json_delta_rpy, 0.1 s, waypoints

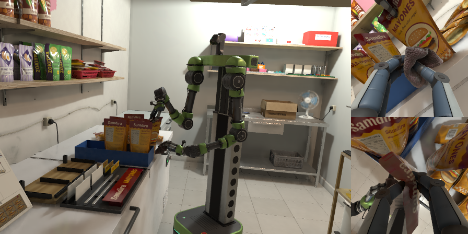R 468 -177 1092, 42 1 -91, 3 -100 0, 0, tips 0 -3 145, 12 8 149, -12 11 150. L 428 -54 940, 60 -77 21, -43 -53 -73, 0, tips 0 10 144, 12 -7 147, -12 -6 147. Base. Camera 1457 1576 1477, -55 -82 -17, -83 55 6

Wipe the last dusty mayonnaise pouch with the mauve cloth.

{"right": {"position": {"x": -0.6, "y": 0.7, "z": 2.6}, "rotation": {"roll": 0.0, "pitch": -0.1, "yaw": 0.0}, "thumb": {"thumb_x": 0.0, "thumb_y": 18.5, "thumb_z": -10.6}, "index": {"index_x": 0.0, "index_y": -19.8, "index_z": -10.3}, "middle": {"middle_x": 0.0, "middle_y": -23.6, "middle_z": -11.9}}, "left": {"position": {"x": -0.6, "y": 0.1, "z": 0.3}, "rotation": {"roll": -0.1, "pitch": 0.0, "yaw": 0.0}, "thumb": {"thumb_x": 0.0, "thumb_y": -21.2, "thumb_z": -11.6}, "index": {"index_x": 0.0, "index_y": 20.3, "index_z": -10.6}, "middle": {"middle_x": 0.0, "middle_y": 19.1, "middle_z": -9.1}}}
